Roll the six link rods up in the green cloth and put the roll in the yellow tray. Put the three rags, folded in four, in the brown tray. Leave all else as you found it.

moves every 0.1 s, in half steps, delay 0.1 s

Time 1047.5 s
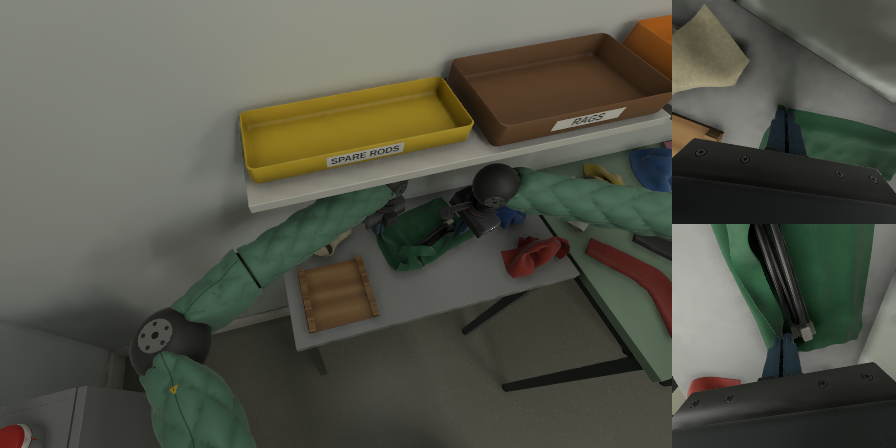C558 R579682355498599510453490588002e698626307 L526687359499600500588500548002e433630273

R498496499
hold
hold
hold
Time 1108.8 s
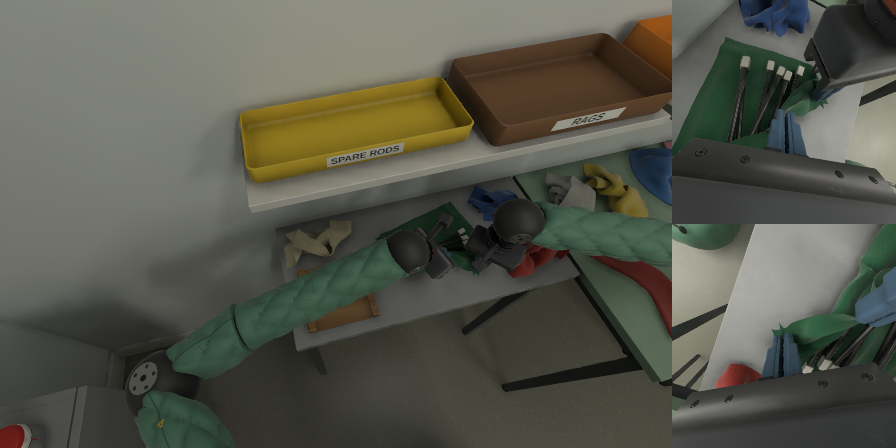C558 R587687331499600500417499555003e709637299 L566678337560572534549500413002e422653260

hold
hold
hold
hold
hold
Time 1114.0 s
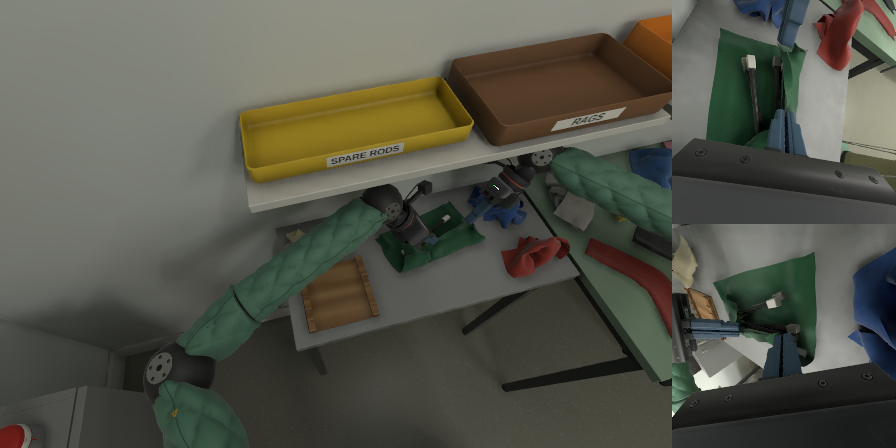C558 R584677359447579469569562539002e711643297 L559677346568573498527472408002e428655265

R498510511490512499500 L492510503491508495500
R499508510493510499500 L490506502491506498500
L493502499496504499500
hold
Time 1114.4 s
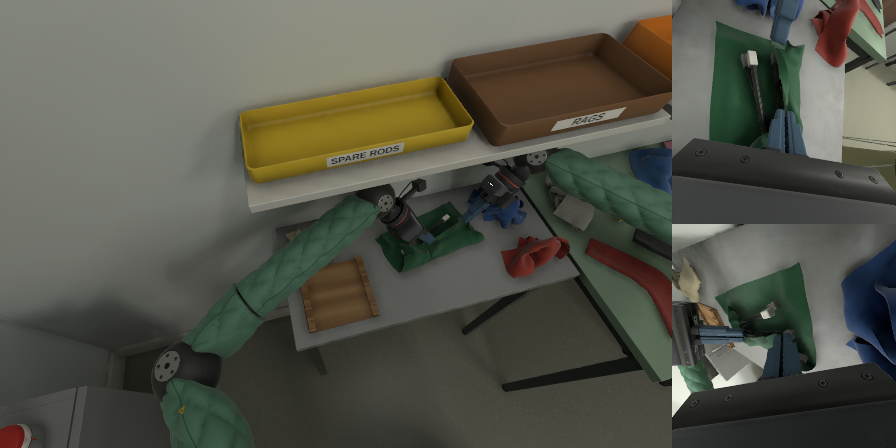C558 R583679362444576468571564529002e710644297 L558679347570571491522466409002e430657266

R503496500
hold
hold
hold
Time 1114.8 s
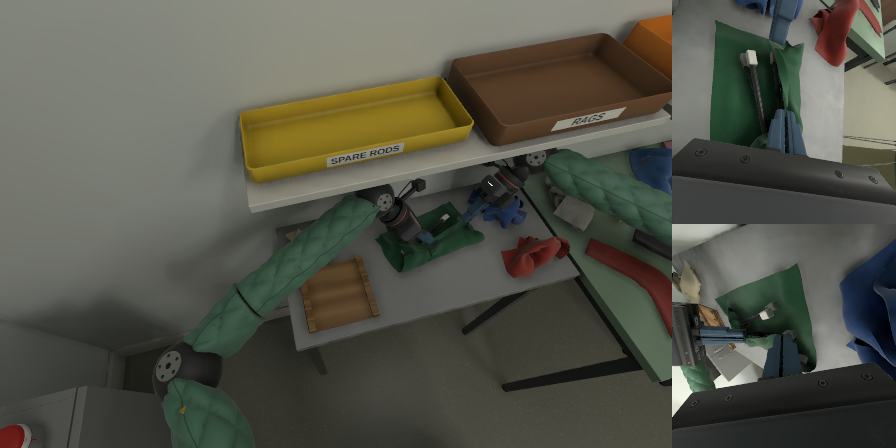C558 R583679362444576468571564529002e710645297 L558679347570571490521466408002e430658266

L496498499497502500500
L497500500496504499500
L499500502496504499500
L499500502497504500510
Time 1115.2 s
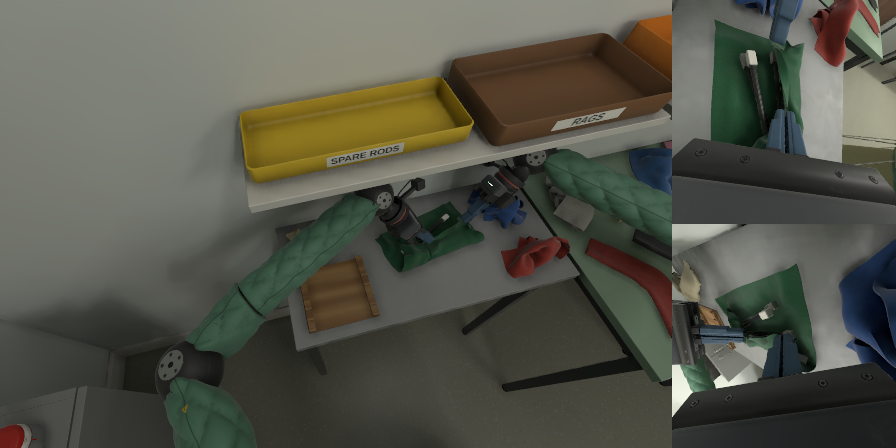C558 R583679362444576468571564529002e710645297 L558679348571570488520464409002e431659266

L497498500497502500508
L498498499
hold
hold
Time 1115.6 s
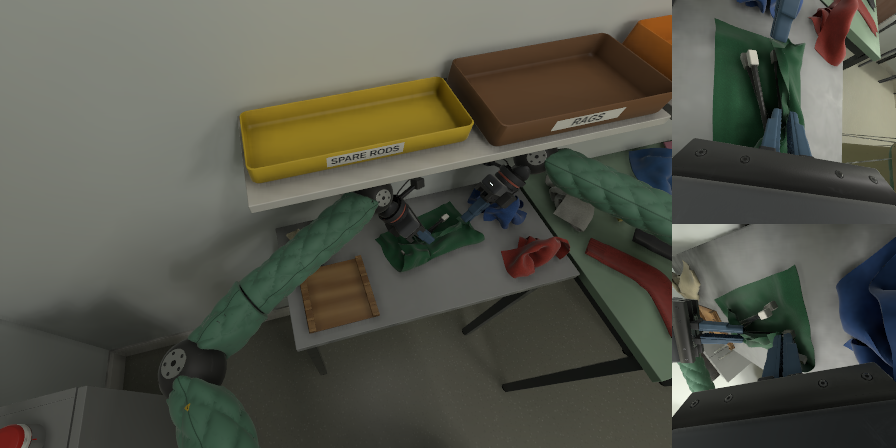C558 R583679362444577468571564529002e710644297 L558679348570570486519463409010e431659267

hold
L498496499500500500506
hold
hold
hold
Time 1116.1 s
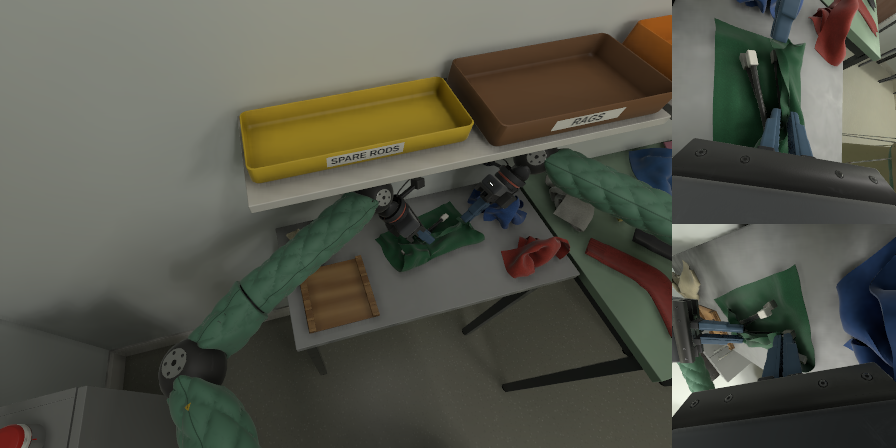C558 R583679362444577468571564529002e710644297 L558679348570570486519463409016e432659267

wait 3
L496494499503500503500
L490488502503498505500
L486482507503494508500
L484480510506492511500
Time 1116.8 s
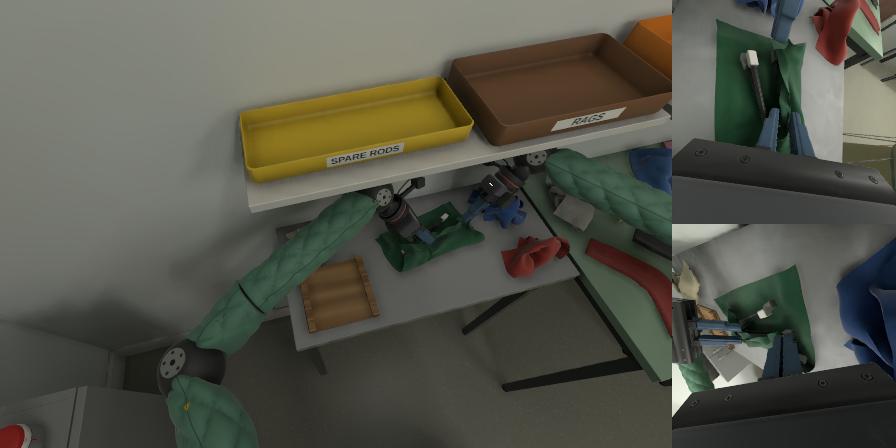C558 R583679362444577468571564529002e710644297 L557678349569572488521465409016e431656267

L484482513508490512500
L485486514509490513497
L491494516510490516500
L499498520511488518500
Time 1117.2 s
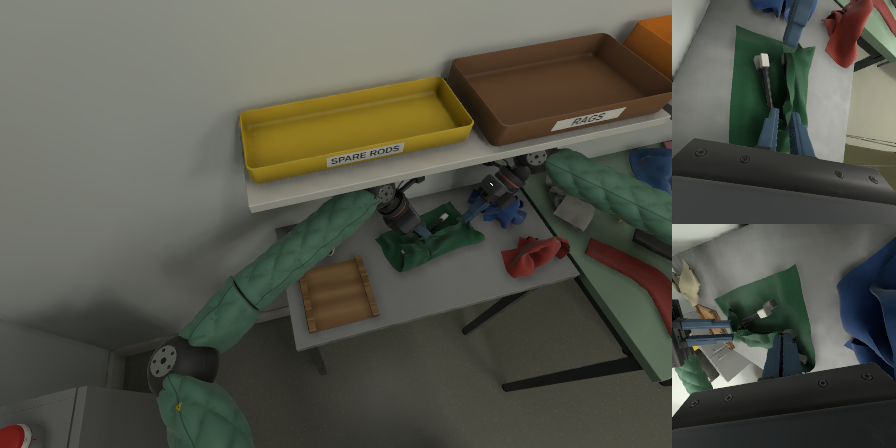C558 R583679362444577468571564529002e710644297 L554676352562578497530472409013e430650268

L506500524513488519500
L512502526514488520497e527466526
L516502527516486522500e529460528
L518504529517486523500e535466530
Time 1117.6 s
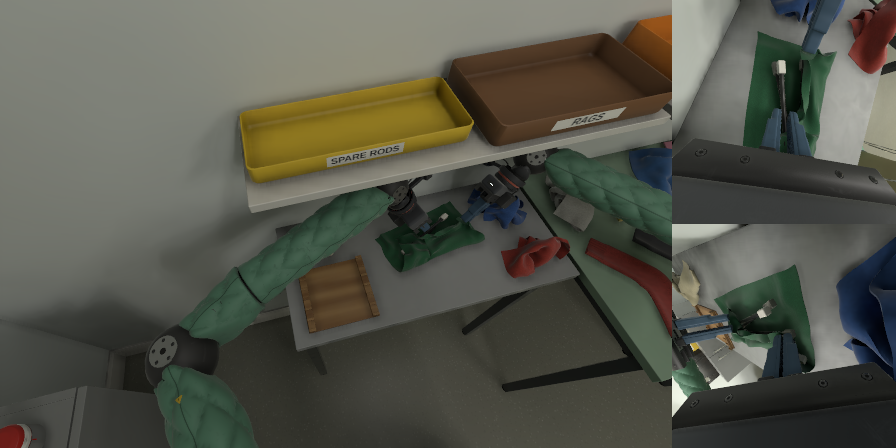C558 R583679362444577468571564529002e710644297 L556677358551586509541485410010e433642272

L516504527516488522500e536474529
L517500526516488519500
L513500519513490516500
L509500513509492513503
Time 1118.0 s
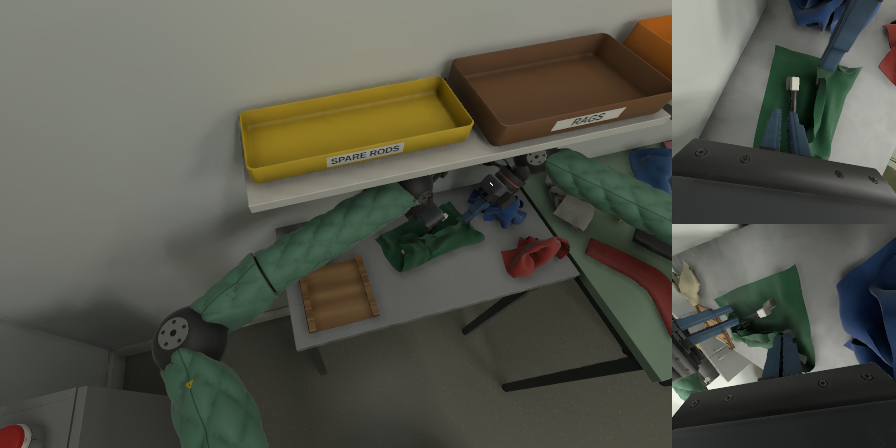C558 R583679362444577468571564529002e710644297 L560678364536590523550502413010e439635277

L505498507
hold
L498498499501500498495
hold
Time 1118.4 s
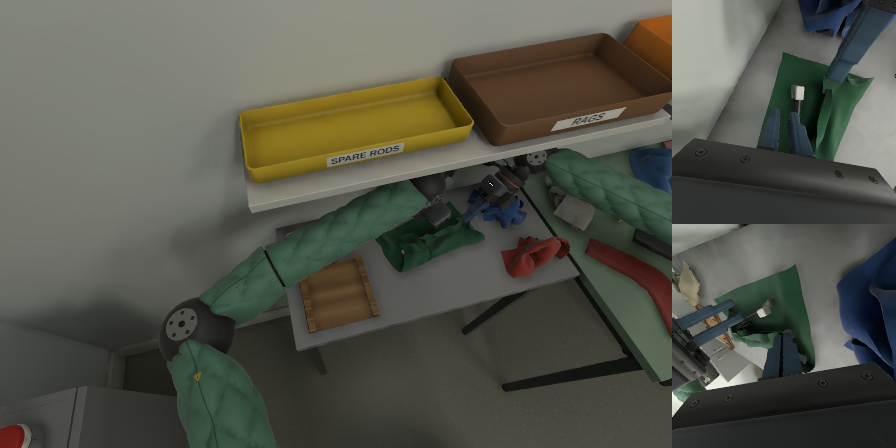C558 R583679362444577468571564529002e710644297 L561678365531591526552506415013e441634278

hold
hold
hold
L500502500497500503500
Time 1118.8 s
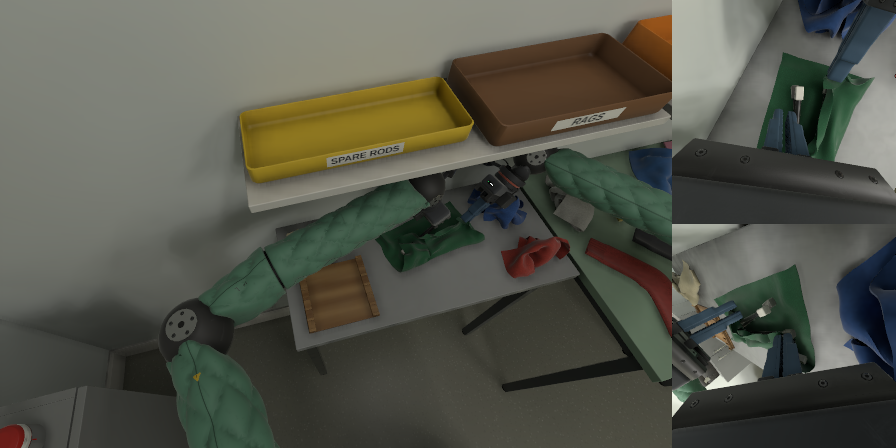C558 R583679362444577468571564529002e710644297 L561678365532591526552506415006e440634278

L499510504496500505500
L502516507495502506504
L501516508495502506503
L502516507496500505503
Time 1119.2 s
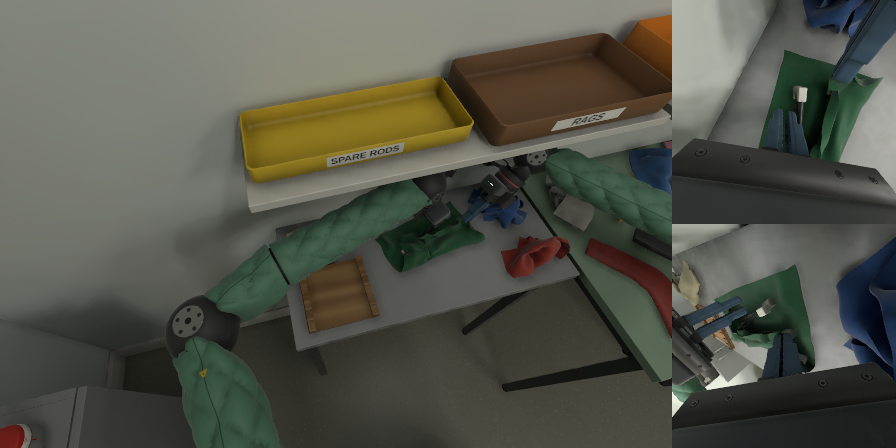C558 R583679362444577468571564529002e710644297 L561682367529593523551505414006e444635280

L502514504497500503503
L504512501
L504508498
L505504497
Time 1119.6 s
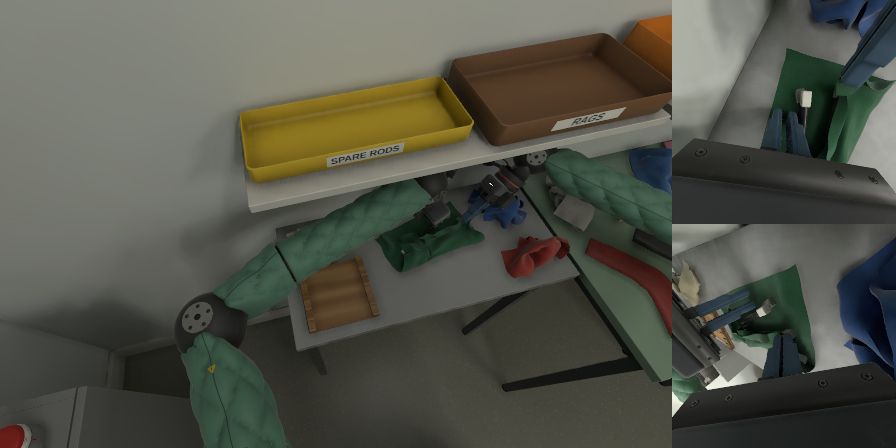C558 R583679362444577468571564529002e710644297 L562685368527594522551505414008e445635280

L505498494
L506496490500500500503
L506496487500500500503
L507498485500500500503
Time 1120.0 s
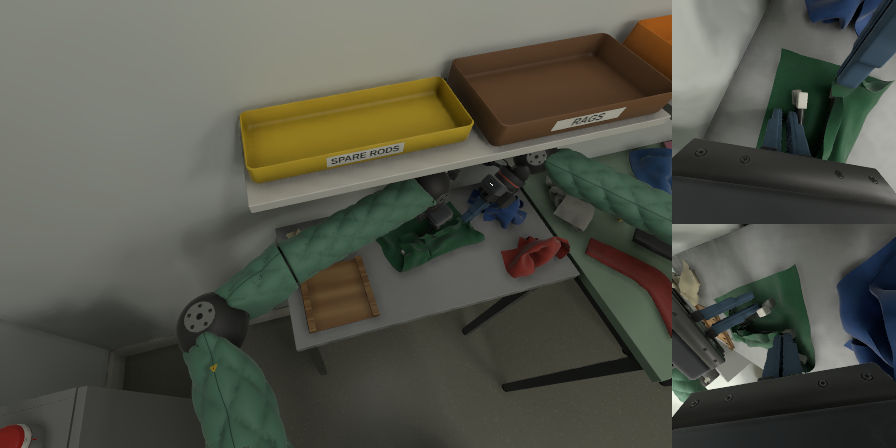C558 R583679362444577468571564529002e710644297 L564685366527594521551505414011e446636281

L509498484500500500496
L510498482
L509496481e509502505
L509496481e509502505
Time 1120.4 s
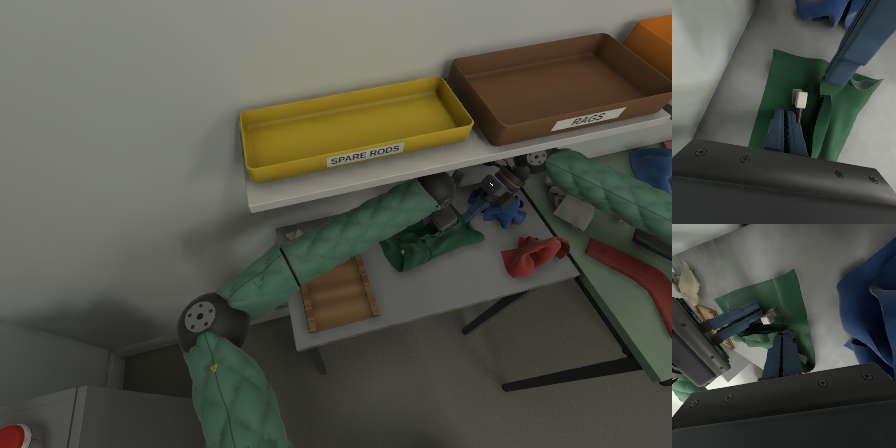C558 R583679362444577468571564529002e710644297 L566685363527594521551505414004e446636281

L507496482e509502505
L506498484
L505496485
L503496487
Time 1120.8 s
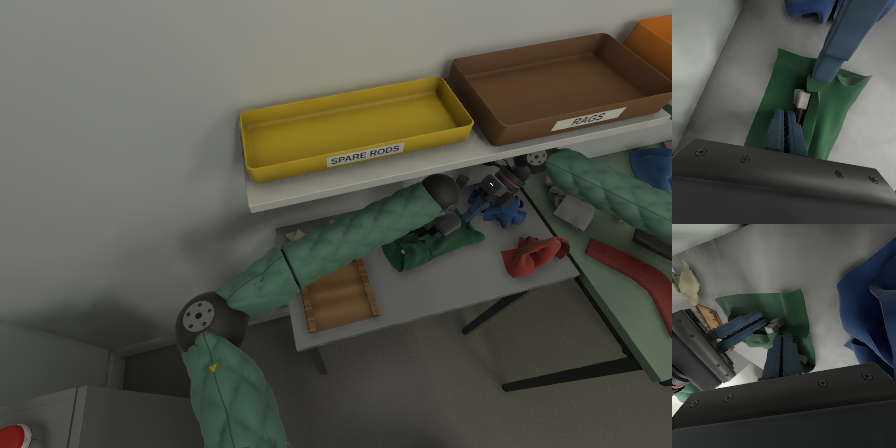C558 R583679362444577468571564529002e710644297 L567685360527594521551505414004e446635281

hold
L498496499
L495492503
L489488506
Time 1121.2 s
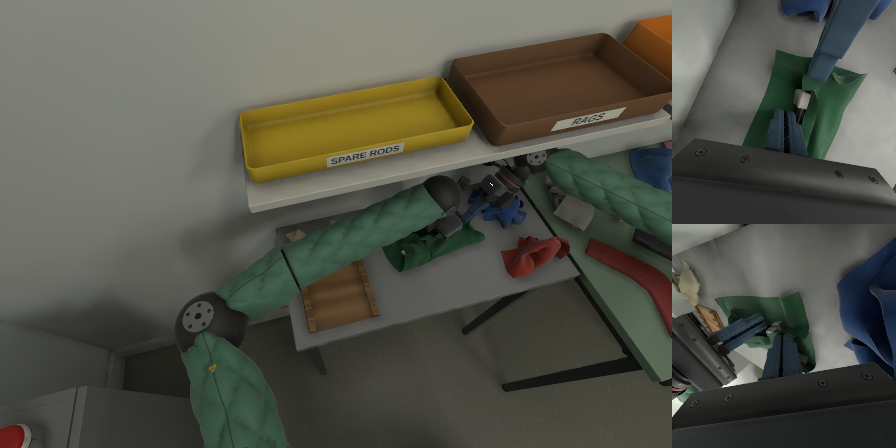C558 R583679362444577468571564529002e710644297 L567685360527594521551505414004e446635281

L485484508500498500504
L479482506499494502500
L476478503497492500506
L470474501496486499500
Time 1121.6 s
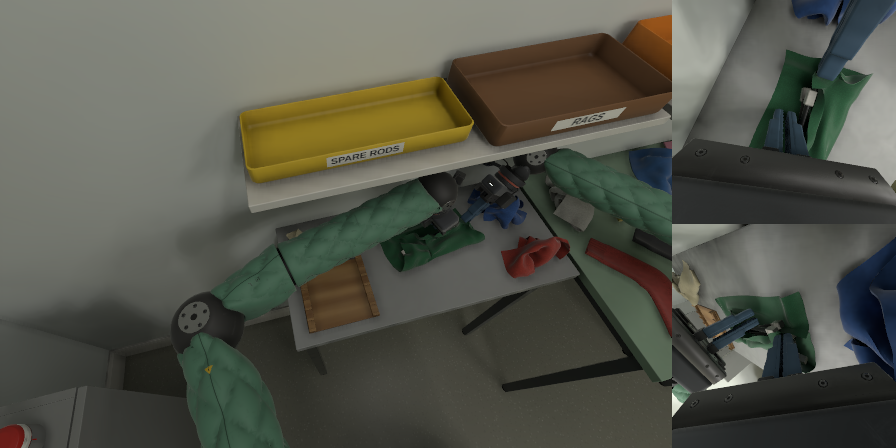C558 R583679362444577468571564529002e710644297 L564682362526594521554504416009e444633280

L467474498493482499503
L470476498493482499500
L477480499494486500500
L486488498497492500500
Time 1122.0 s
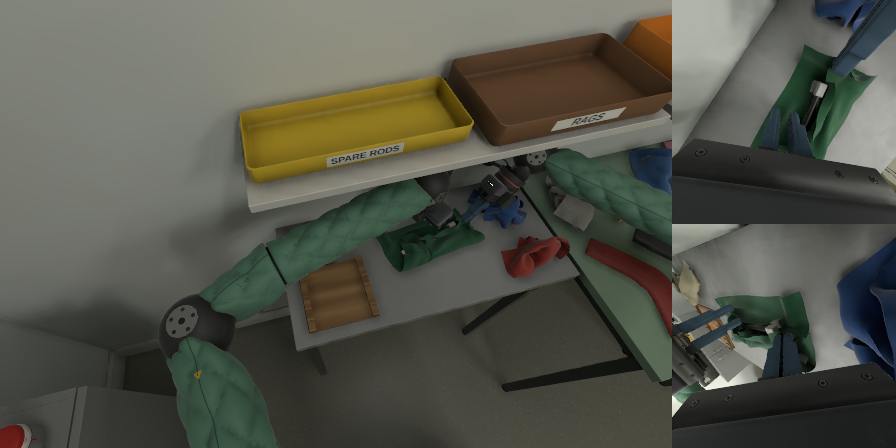C558 R583679362444577468571564529002e710644297 L558678362524595520562501422012e442632278

hold
hold
L500496497
L500496497500498500503
L500496497498492499500
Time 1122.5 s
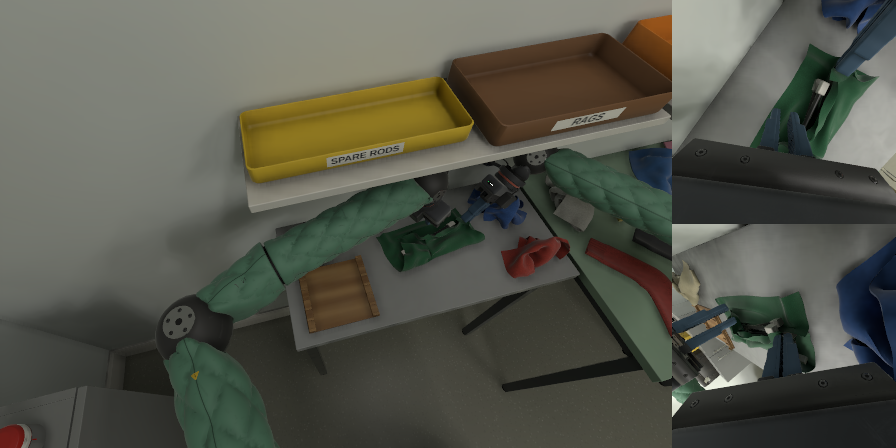C558 R583679362444577468571564529002e710644297 L557677362524595520565500424012e441631278

L500498500497486500504
L500500500494480500500
L500498500493476502500e521498513
L500498500493474502500
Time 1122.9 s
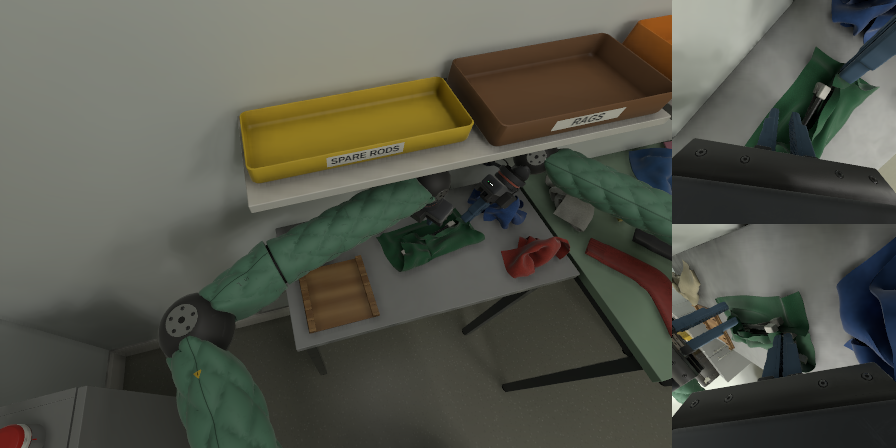C558 R583679362444577468571564529002e710644297 L557677362521596519573498431016e442631279

L500496500492472501504
L500500500492468501500
L500498500492468501500
L502498501492466501500e527500515
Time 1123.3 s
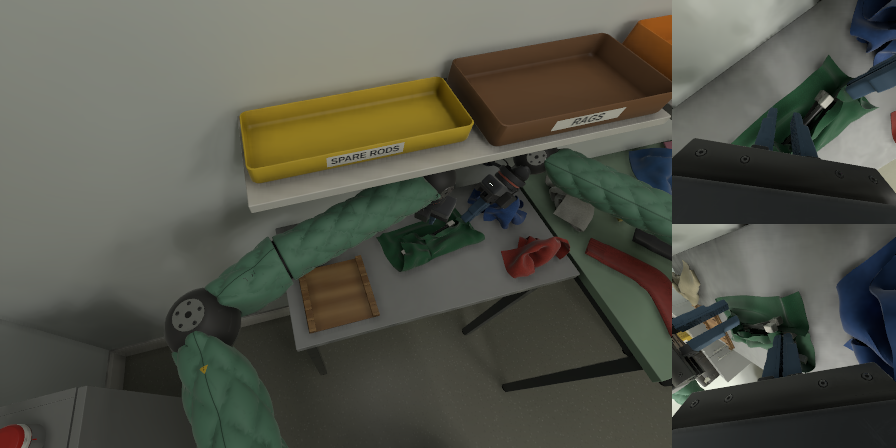C558 R583679362444577468571564529002e710644297 L558678363517597518586495448020e444629280

L500498500489464501505
L501498498489464501500
L500502500489464501500
L502500501490464502500e525500514
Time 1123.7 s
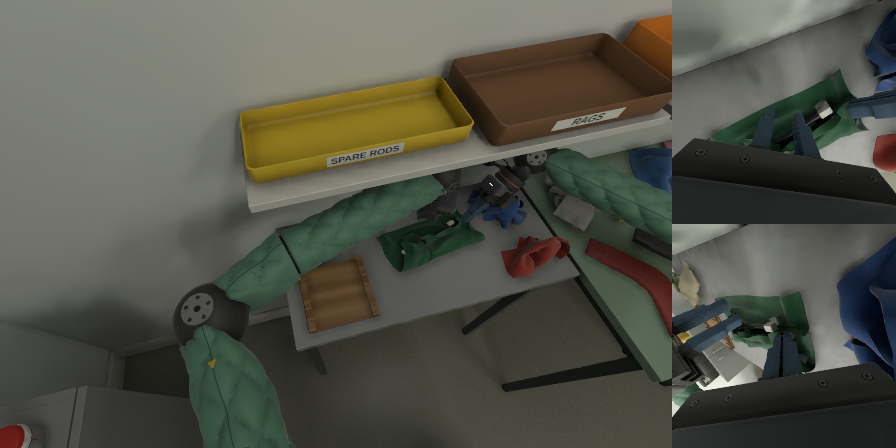C558 R583679362444577468571564529002e710643297 L558678363511598513597492476025e449628283

Re492506506 L503498500490464502504
L501498498490466502500
L501494498492466501500
L500502497492470501500
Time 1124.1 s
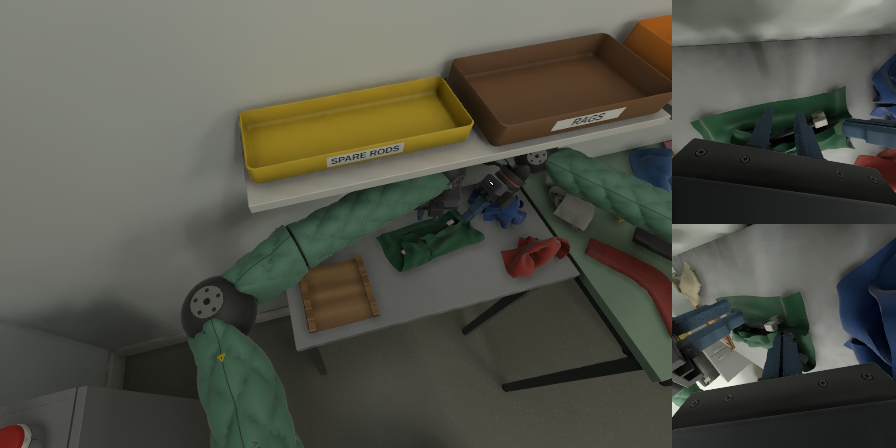C558 R583679362444577468571564529002e710643297 L559678363507599508600492501029e452626284

L502500501492470501504
L502500501493474502500
L504500498493478502500
L503500497493482502500
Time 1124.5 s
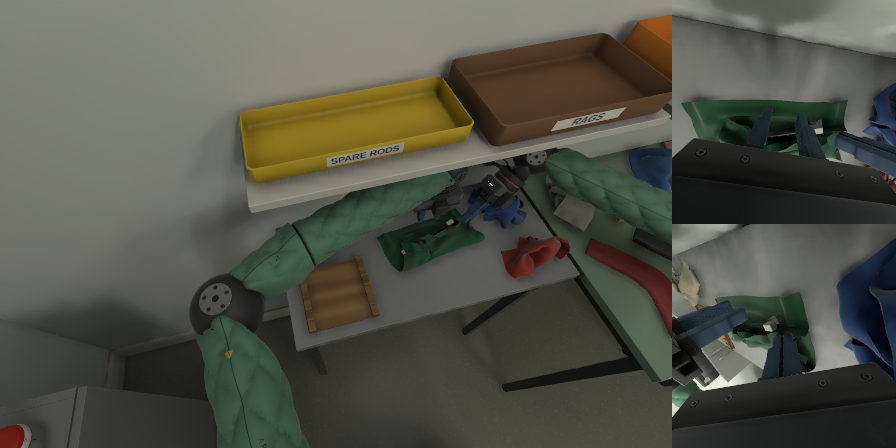C558 R583679362444577468571564529002e710643297 L559679364505600504598494520033e455627286

L501500498496484502505
L498500499497488503500
L500500497497492503500
L501506498
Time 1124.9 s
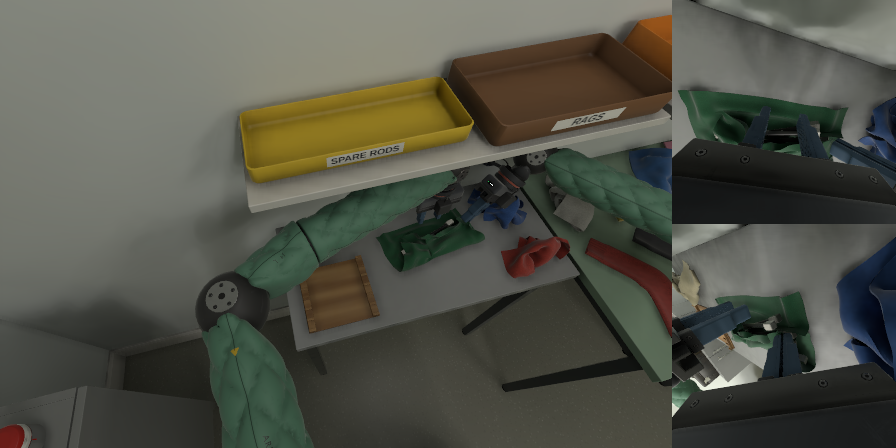C558 R583679362444577468571564529002e710643297 L559680364503600502596496529038e456627286

L501512498499500504500
L500518497
L501520496499500504500
L500520497
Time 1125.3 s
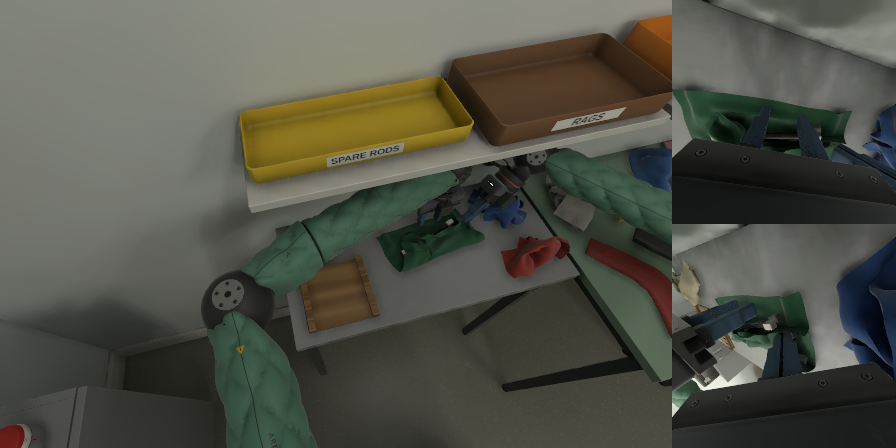C558 R583679362444577468571564529002e710643297 L560683364501600501596499529038e458628287

L500518497
L498512499
L498506499
L498502499e513504506
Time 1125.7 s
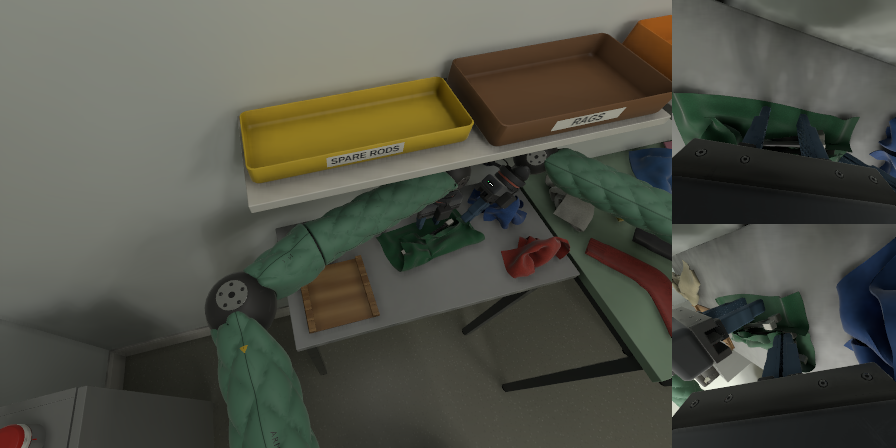C558 R583679362444577468571564529002e710643297 L560687364500600500596500530038e459630287

L500502497500500500490
L500502497500500500490
L497502497500500500490
L497502497500500500503
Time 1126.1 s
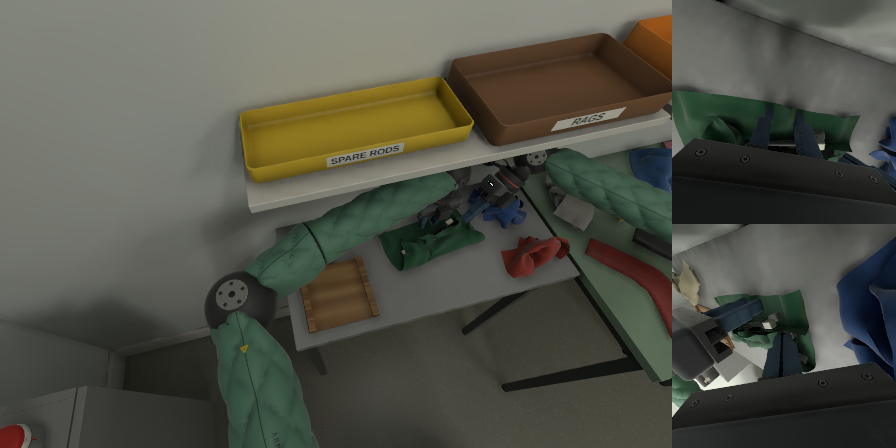C558 R583679362444577468571564529002e710643297 L560687364500600500596500529028e459629288

L497502497500500500496
hold
hold
L500502497
L500502497500500500493
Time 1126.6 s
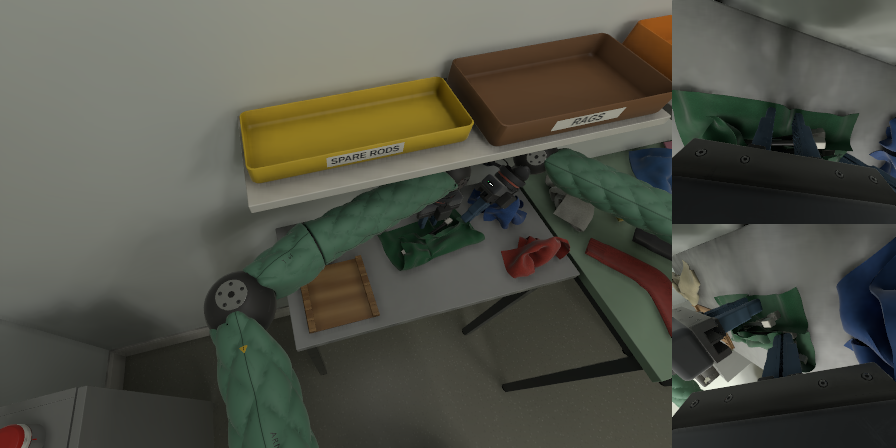C558 R583679362444577468571564529002e710643298 L560687364500600500596500529024e459629287

hold
L497502497500500500494
hold
L498502499500500500497
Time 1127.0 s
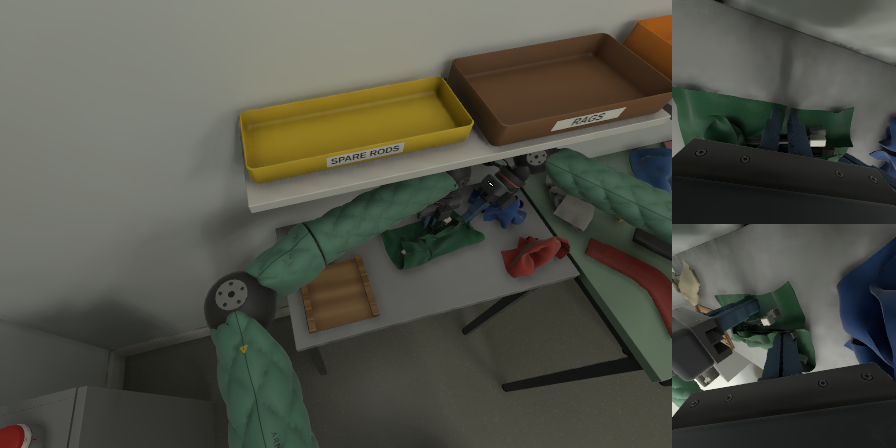C558 R583679362444577468571564529002e710643298 L560687364500600500596500530012e459629287

hold
L500502497500500500495
hold
hold
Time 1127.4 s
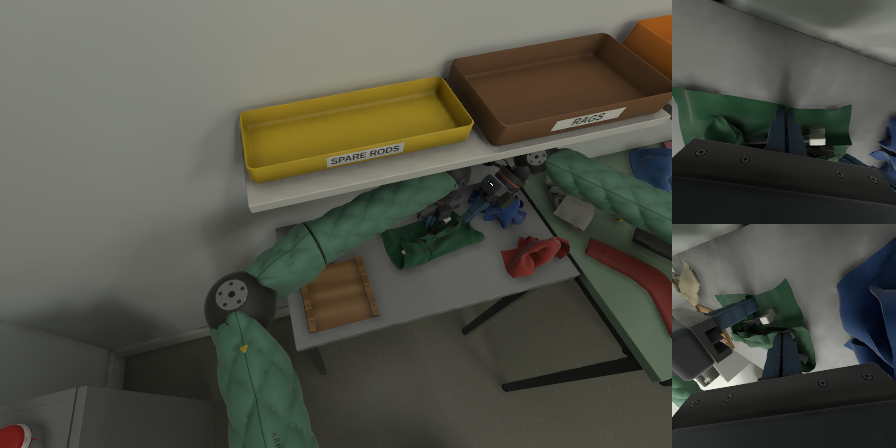C558 R583679362444577468571564529002e710643298 L560687364500600501596500530002e459629288

hold
hold
hold
hold
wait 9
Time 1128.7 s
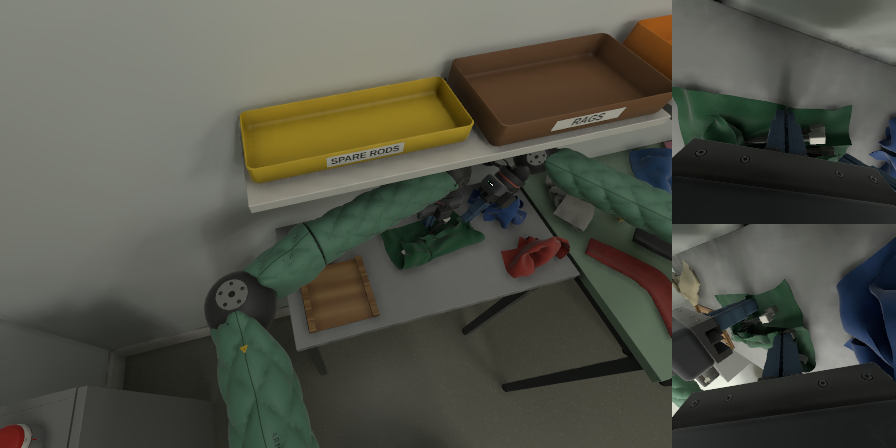C558 R583679362444577468571564529002e710643297 L560687364500600501596500530002e459629288

hold
hold
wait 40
L498498496503500500500
L500492497506500500500
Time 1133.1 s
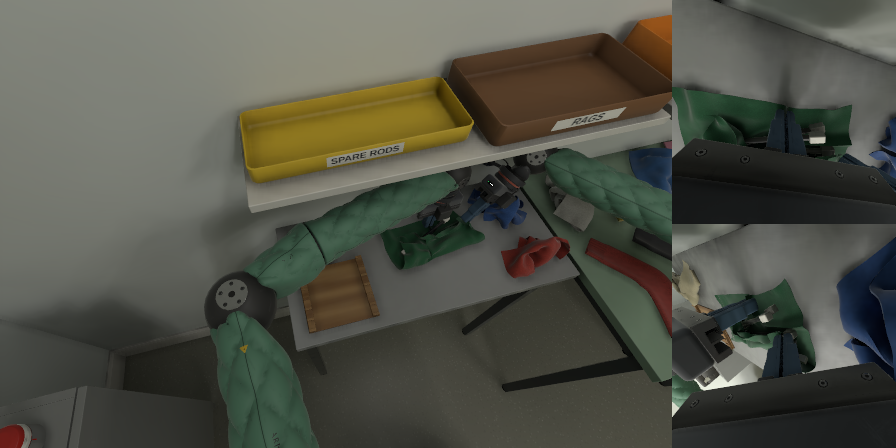C558 R583679362444577468571564529002e710643297 L560687364500600501596500530002e459629287

L498486499508498499500
L500480497510498501500
L500478497511498499500
L503478497511498499500
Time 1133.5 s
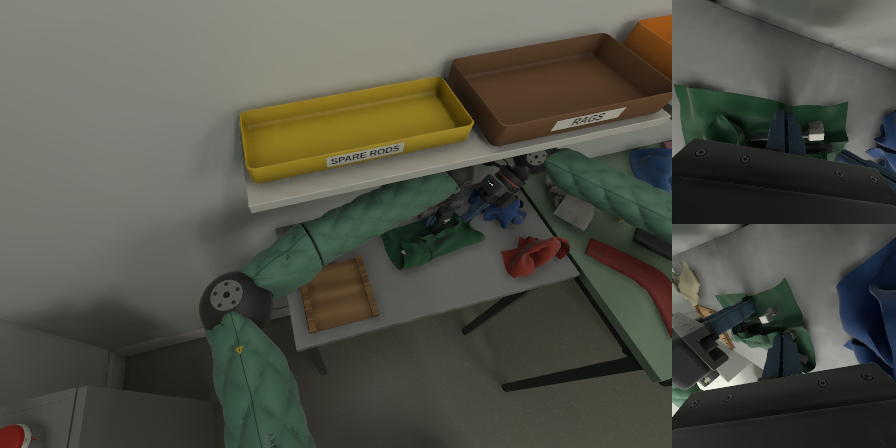C558 R583679362444577468571564529002e710643297 L560684364499600508595498531002e457627287

L503480497514496499500
L504480495514496499500
L505482494514496499500
L507482492514494499500
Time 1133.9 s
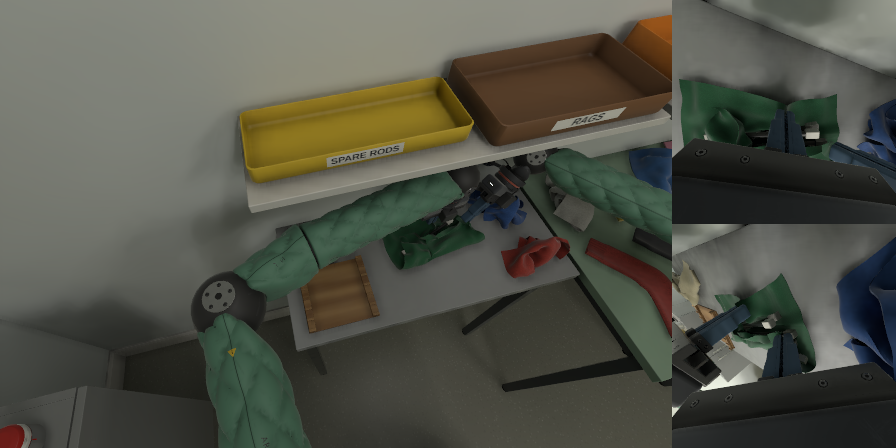C558 R583679362444577468571564529002e710643297 L561680363500598517594495533002e455625286

L505482491516492500500
L505482491514492499500e500494500
L505486491513494498500e500496500
L502488494510496498500
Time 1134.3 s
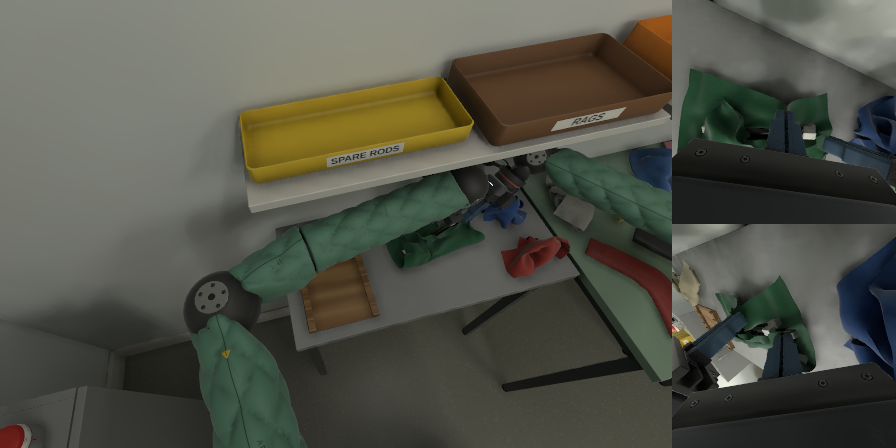C558 R583679362444577468571564529002e710643297 L563678362499597526593491537002e453623285

hold
hold
hold
hold
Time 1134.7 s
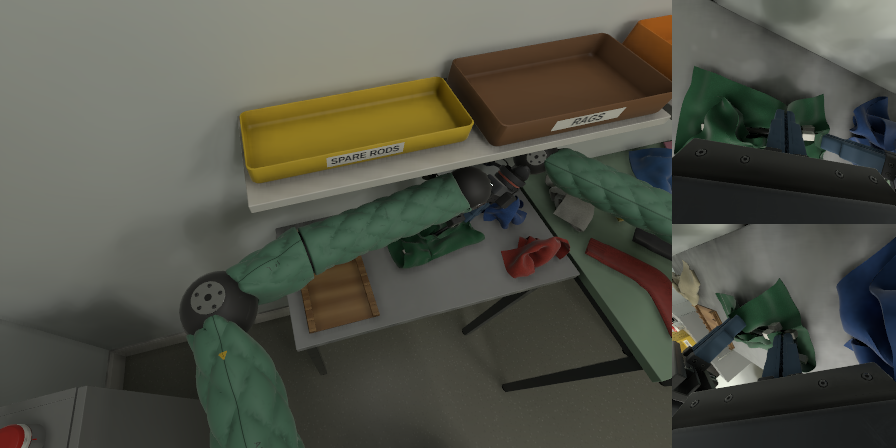C558 R583679362444577468571564529002e710643297 L563677362499596529592489537002e453622285

L500496497502500501500
hold
L502492494504498498500
L504488493508496497500
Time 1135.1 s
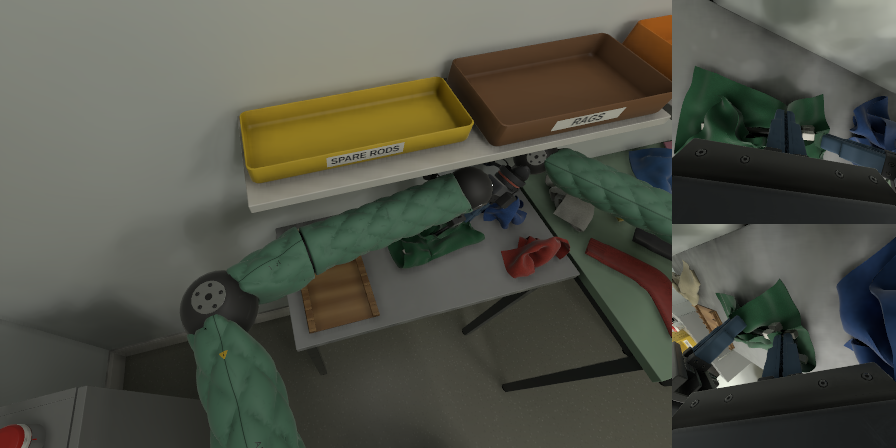C558 R583679362444577468571564529002e710643297 L563677361499595530592489538002e452622285

L505484491514496496500
L506482490515496495500
L506482487517496496500
L506484487517494496500
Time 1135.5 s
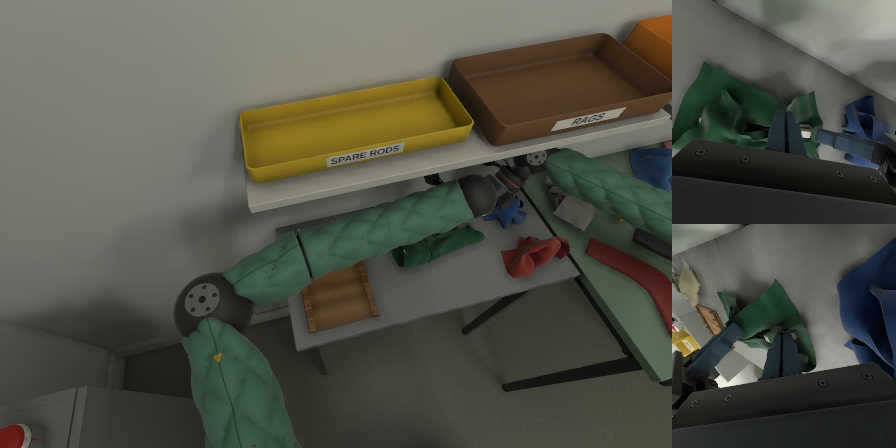C558 R583679362444577468571564529002e710643297 L565674360500592540590483539002e450622283

L506486487517494496500
L507488485515496495500
L509492484515498495500
L510494485515496495500e500504500
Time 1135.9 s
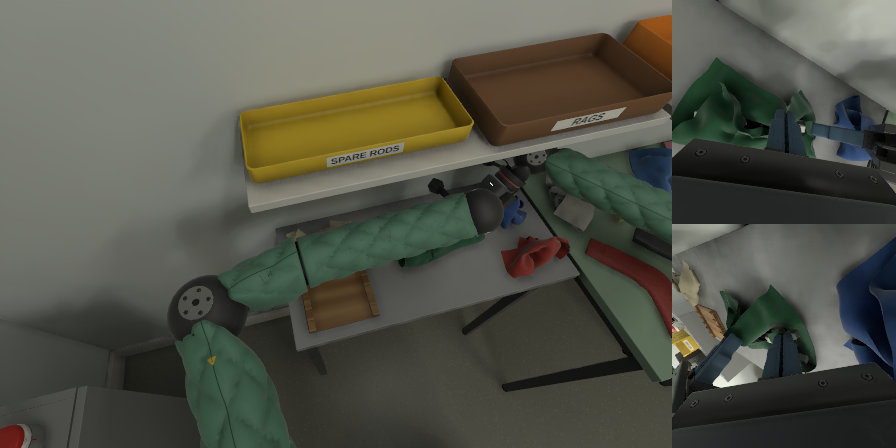C558 R583679362444577468571564529002e710643297 L566672357502587550589475539002e448622282

L510496482514496496500e502508501
L511494481514496496500e502510501
L509496481513498498500
L507496482511498496500
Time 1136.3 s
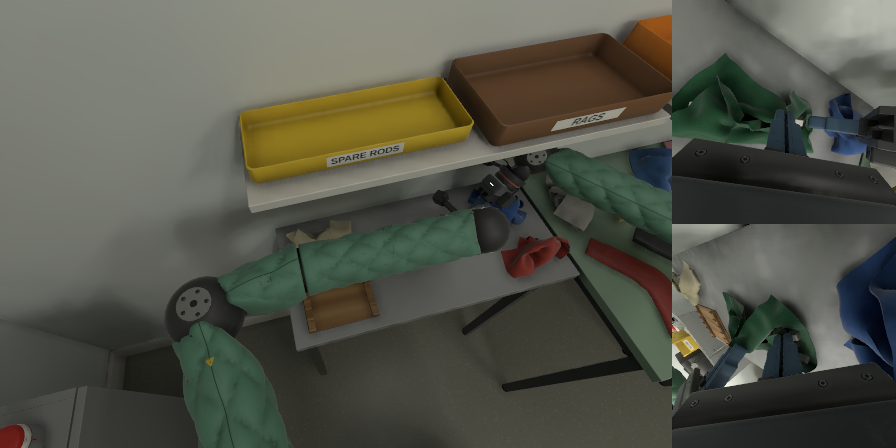C558 R583679362444577468571564529002e710643298 L569672354502581558587469539002e448622282

L507496485510498498500
L505498488507498498500
L504496493
hold
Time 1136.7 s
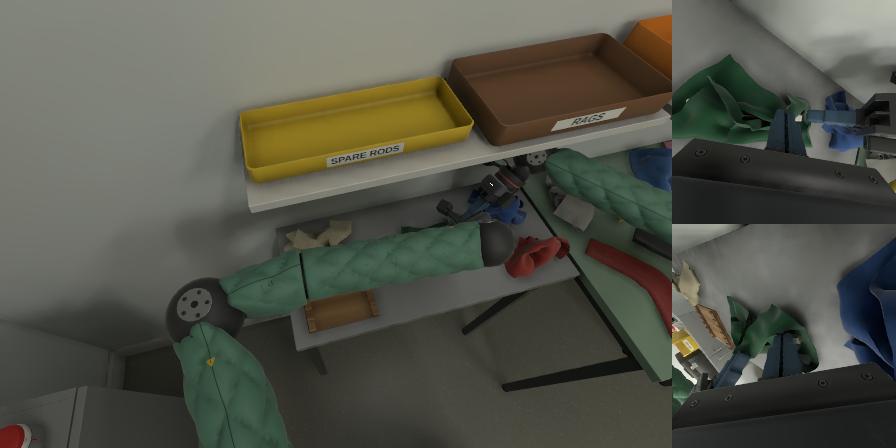C558 R583679362444577468571564529002e710643298 L570672352503578562586466538002e448623282

hold
hold
hold
hold
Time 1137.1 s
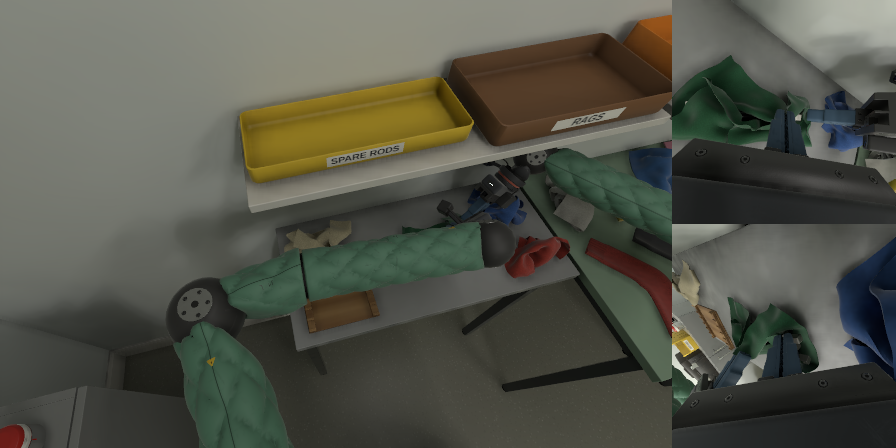C558 R583679362444577468571564529002e710643298 L570671352503578562586466538002e448623282

hold
hold
R497500497
R497502497
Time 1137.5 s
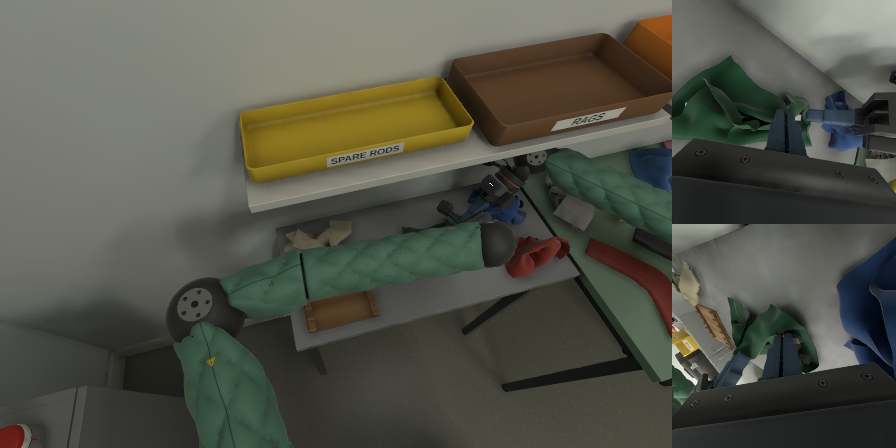C558 R583679362444577468571564529002e710643298 L570671352503578562586466538002e448623282

R497504497
R497504497500500500510
R498500496500500500508
hold
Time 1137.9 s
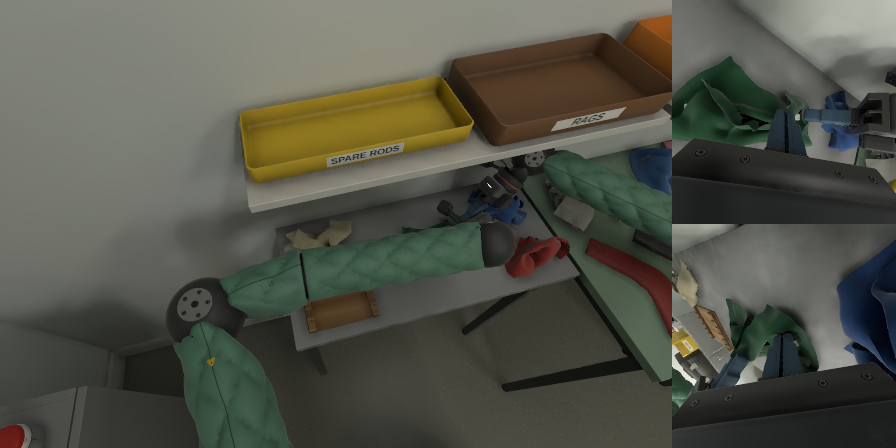C558 R583681362444577468571564529011e710644298 L570671352503578562586466538002e448623282

R500496497
R498498499500500500504
hold
hold
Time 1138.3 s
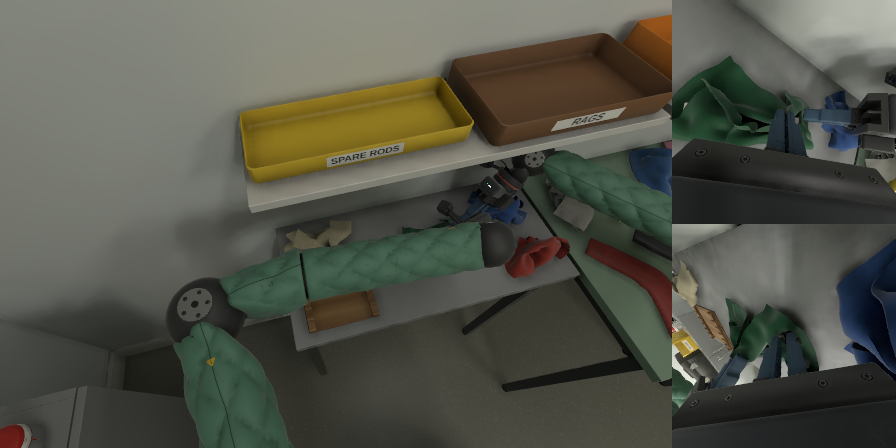C558 R583681362444576468571564529013e710644298 L570671352503578562586466538002e448623282

hold
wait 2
R500494497
R503492500
R507486504
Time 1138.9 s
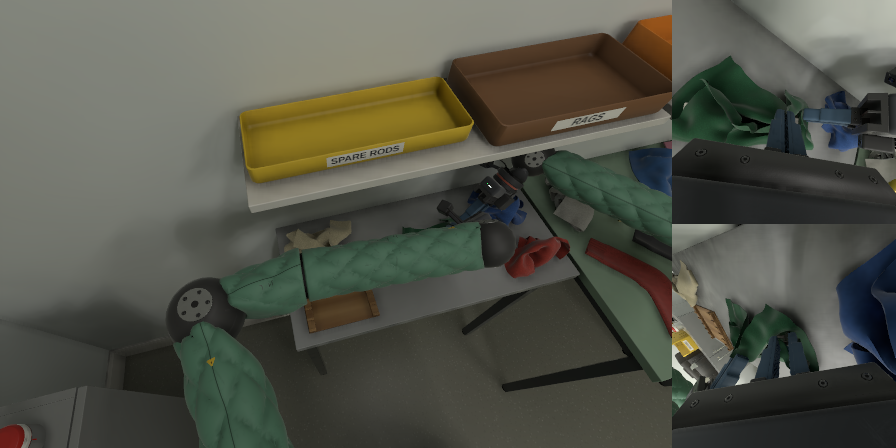C558 R583681362444576468571564529013e710644297 L570671352503578562586466538002e448623282

R513482509500500497500
R518478510501500496500
R516478512504500495500
R511482512504500495505
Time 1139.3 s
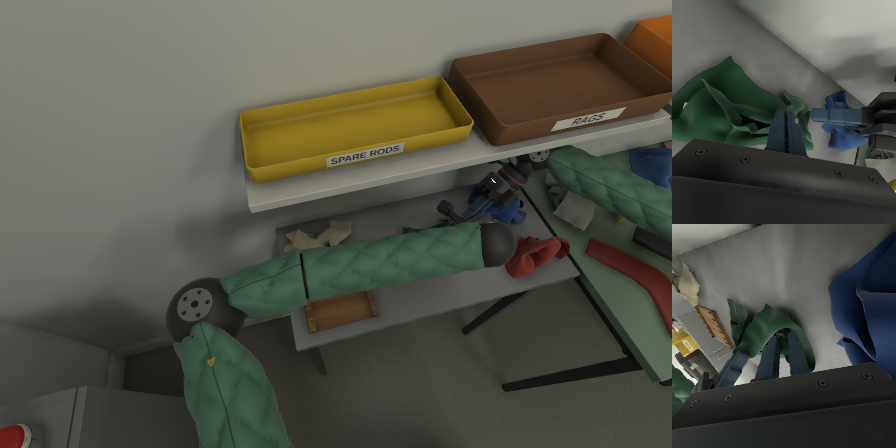C558 R586678364445578469572563529013e711642297 L570671352503578562586466538002e448623282

R504488514507500492500
R497494513509502489509
R493498515514504483500
R491498519520504480504
